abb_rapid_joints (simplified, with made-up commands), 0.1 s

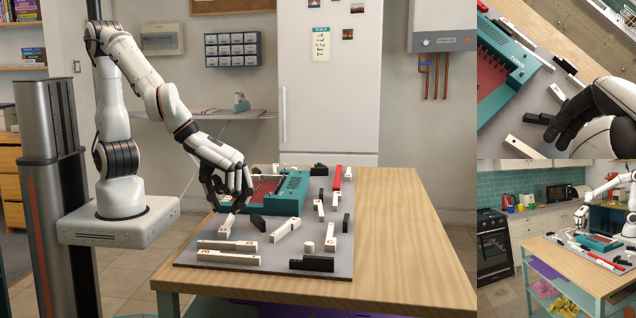R joints 42 -8 126 29 50 -87, 465 -211 72, 0 2 -100, 100 9 0, 24, tips 21 44 177, 34 89 178, 9 89 178, -14 57 94, -30 56 84. Torso joints 409. Base. Camera 766 -1240 434, -24 94 -22, 97 24 -3
MoveAbsJ [42.3,-7.7,126.4,28.6,50.2,-86.9], v10, fine, tool0;
g_MoveTo 24.0;
Set_thumb [21.1,43.8,176.6];
Set_index [33.9,88.9,178.1];
Set_middle [9.3,89.4,178.1];
Set_ring [-14.2,56.7,94.1];
Set_little [-30.4,55.7,84.4];
Set_torso [408.7];
Set_base [0.0,0.0,0.0];

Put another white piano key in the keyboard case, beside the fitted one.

MoveAbsJ [41.9,-7.5,127.0,28.8,48.0,-86.5], v80, fine, tool0;
g_MoveTo 23.9;
Set_thumb [21.2,44.3,176.6];
Set_index [33.9,88.4,178.0];
Set_middle [9.3,88.9,178.0];
Set_ring [-14.3,56.7,94.2];
Set_little [-29.4,55.2,83.8];
Set_base [-0.1,0.1,0.0];
